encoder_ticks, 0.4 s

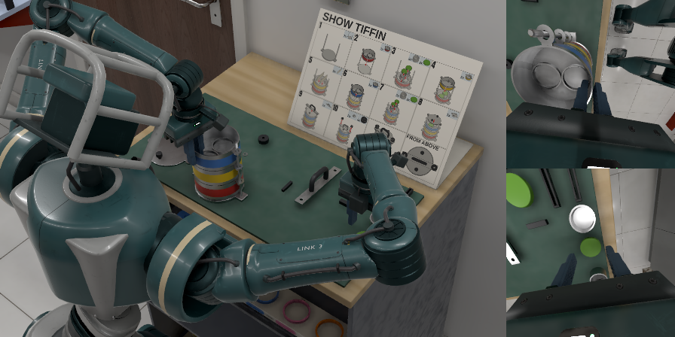R joints 120 58 -124 106 -77 79 43, 441 -299 63, 0 -1 -100, 0 -100 1, 55. L joints 132 27 -115 120 -58 71 -21, 338 76 134, 0 0 -100, -99 16 0, 11. Torso joints 361. Base. Camera -457 -809 1177, 55 49 -68, 63 -77 -6
3415,2708,640,3259,1167,2944,2536,55,3555,2353,737,3412,1390,2852,1814,11,361,0,0,2048

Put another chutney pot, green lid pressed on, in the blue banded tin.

3408,2708,638,3260,1162,2937,2537,55,3561,2356,745,3407,1400,2864,1810,15,361,0,0,2048
